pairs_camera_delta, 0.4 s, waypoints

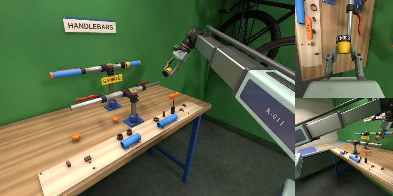R 131 -162 872, -55 77 32, -67 -64 39, 37. Base. Camera 1242, 3 -91 -42

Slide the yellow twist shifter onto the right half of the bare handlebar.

position x=-9 y=+46 z=+100 rotation rx=-9.5 ry=-13.1 rz=+14.7 grip=-13 | base forward=+0 left=+0 turn_left=+0.0
